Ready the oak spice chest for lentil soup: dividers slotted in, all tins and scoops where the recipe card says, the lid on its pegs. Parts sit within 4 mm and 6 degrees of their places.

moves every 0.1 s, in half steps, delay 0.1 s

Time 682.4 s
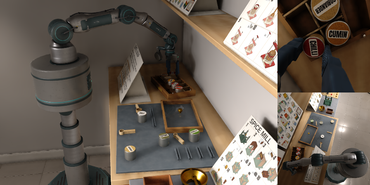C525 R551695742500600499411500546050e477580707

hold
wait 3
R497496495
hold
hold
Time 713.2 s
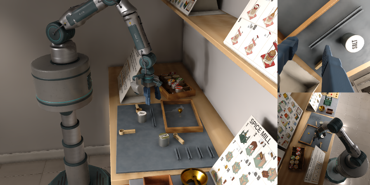C525 R508688614500600501421500438062e467539633

R433500396498514499500
R445500419497512500500
R461498444499508502500
R481498474
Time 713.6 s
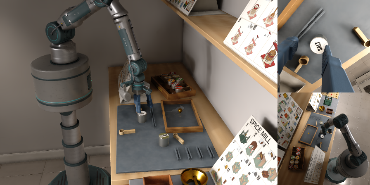C525 R495689595500600501416501446062e459539619

hold
R499498502
hold
hold
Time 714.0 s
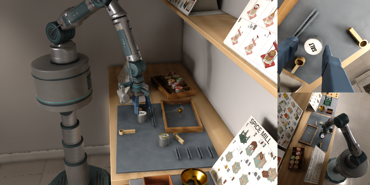C525 R494689592500600501416500446062e458539616

hold
R498496503
hold
hold
R498498503
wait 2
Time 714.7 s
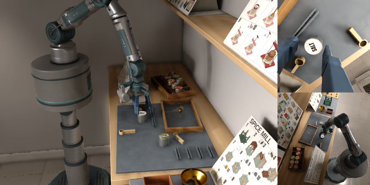C525 R494689593500600500416500446062e458539617

R498504503
R498512503498500499500
R498522503
R501526503
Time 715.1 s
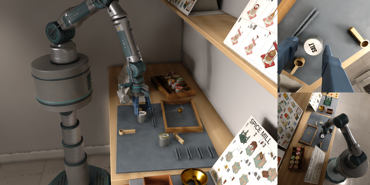C525 R494691593500600500416500446062e459540616

R501522503
R501516503500500500460
R501508503500500500460
R500502504500500500460
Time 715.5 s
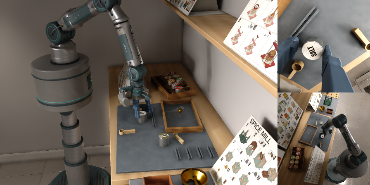C525 R494695593500600500416500446054e461544616

R498500503500500500490
R498500503501500498490
R497500501501500498490
hold
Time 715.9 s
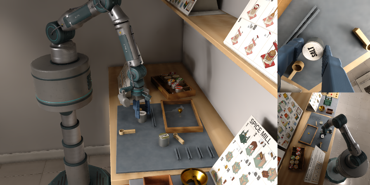C525 R495695593500600500416500446050e461544615

hold
hold
R500474504
R504446509
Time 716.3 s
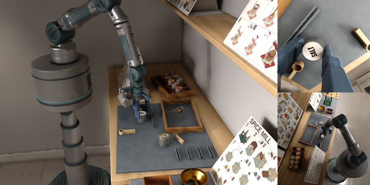C525 R495695593500600501416500446050e461544615

R520420532498496499500
R537418557500492500500
R558442583499488502500
R571472596502484501500
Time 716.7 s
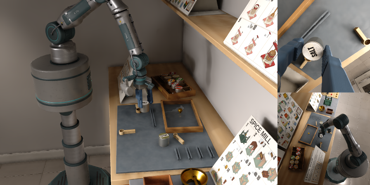C525 R502680603500600500418500442050e459533626

R577494603502482501500
R577498603501484498500
R577498605501484498500
R577498604501484498500
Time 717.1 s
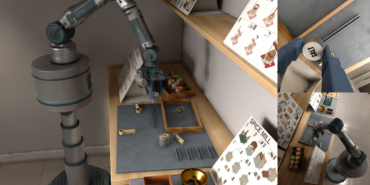C525 R516680622499600499425499434050e466535637

R578498605501484499500
R577500604503484497500
R577498606503482497500
R576498604501484499500
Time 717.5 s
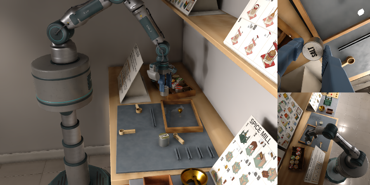C525 R532680643499600500433500426050e472540650

R576498606502484499500
R577500605502484499500
R577500605502484499500
R578498604502484499500
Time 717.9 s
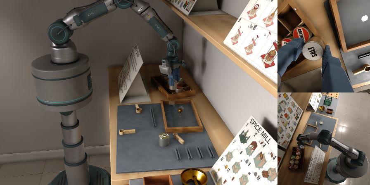C525 R548680664499600500442499418050e478549663

R575498601502484499500
R568498594501484497500
R554500573502488496500
R536498551502492496500
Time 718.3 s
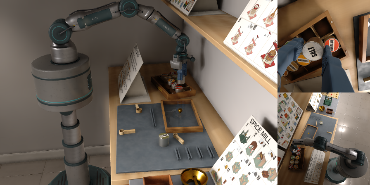C525 R564681684499600500452499412050e483563675

R518498524
hold
hold
hold
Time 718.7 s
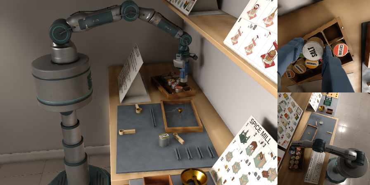C525 R567681689500600501454501411050e484569678

R497496499
hold
R497496499
R496496497
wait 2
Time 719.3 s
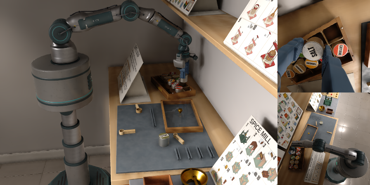C525 R567681689500600501454501411050e484569678

hold
R499510498
R498522496498498501500
R495528496
R497524499
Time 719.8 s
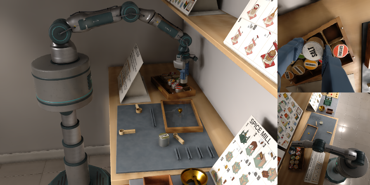C525 R567683689499600500454500411050e485571678

R496528500
R497530499
R497530499
R497526499
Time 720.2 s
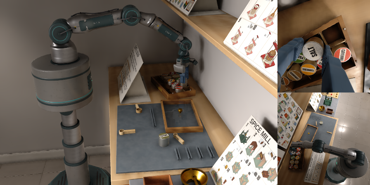C525 R567690688499600500454500411050e486576678

R496520500
R496514500
R498504501
hold
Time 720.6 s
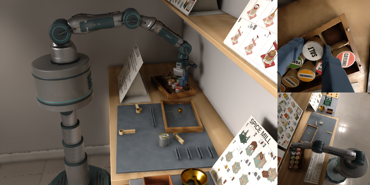C525 R567695688499600500454500411050e486580678

hold
hold
R496498497500500500510
R496498497500500500507
hold
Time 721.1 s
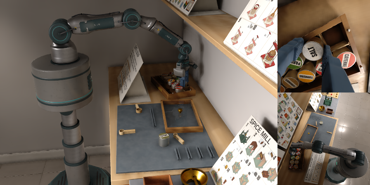C525 R567695688500600500454500411050e486580678

hold
hold
hold
hold
hold
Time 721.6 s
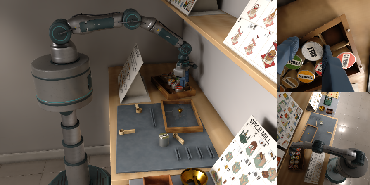C525 R567695688499600500454500411060e486580678

hold
hold
R493472490500502500500
R487450475500504500505
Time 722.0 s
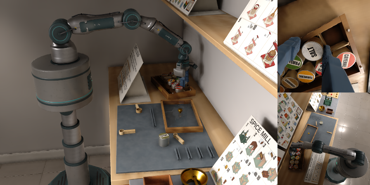C525 R567695688499600500454500411057e486580678

R479448441501508497500
R465472408500514500500
R459488383500518500500
R458496374500520500500
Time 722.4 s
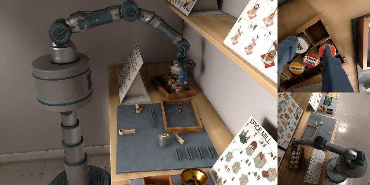C525 R563687675500600500448500415062e485568672

R456498371500520500500
R453498372498520501500
R453498373498518501500
R455498372498518501500
